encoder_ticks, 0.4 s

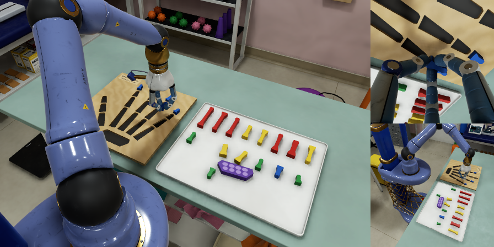R joints -51 48 -47 98 42 54 -6, 522 152 63, -1 -1 -100, 99 -12 -1, 10, tips 0 -13 146, 11 6 147, -12 6 147. Torso joints 499. Base. Camera -113 -287 741, 62 34 -71, 48 -88 -1
1466,2598,1515,3157,2524,2661,1985,10,0,-13,146,11,6,147,-12,6,147,499,0,0,2048

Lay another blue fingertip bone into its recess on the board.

1537,2735,1551,2840,2517,2789,2072,0,0,-12,145,7,4,144,-8,4,145,500,0,0,2048
